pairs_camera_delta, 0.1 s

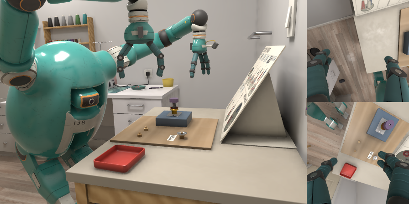R -37 -92 770, 4 98 21, 99 -7 13, 98, tips 0 -59 146, 12 56 147, -12 56 147. L 206 -131 1119, 4 98 20, -57 19 -80, 126, tips 0 75 145, 12 -74 147, -12 -74 147. Camera 266, -4 -98 -20

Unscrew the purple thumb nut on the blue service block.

R: position x=+36 y=+3 z=+33 rotation rx=+1.1 ry=+28.3 rz=+5.9 grip=-14 thumb thumb_x=+0 thumb_y=+5 thumb_z=+0 index index_x=+0 index_y=-11 index_z=+0 middle middle_x=+0 middle_y=-11 middle_z=+0 | L: position x=+0 y=+0 z=+0
